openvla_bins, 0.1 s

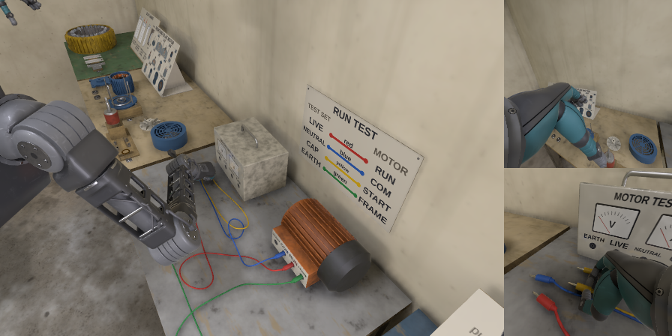R -201 37 1252, -23 44 87, 85 -34 40, 1, tips 19 32 107, 19 54 109, 7 43 70, -10 40 62. L -751 -515 1033, 51 61 61, -24 78 -58, 96, tips 15 12 123, 21 -106 124, 4 -106 125, -13 -107 122. Base. Camera 840, 0 -76 -65

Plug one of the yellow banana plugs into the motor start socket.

128 123 124 128 128 128 0 128 128 128 128 128 128 128 128 127 128 128 128 128 128 128 128 128 128 255 128 128 128 128 128 128 128 128 128 128 128 128 128 128 128
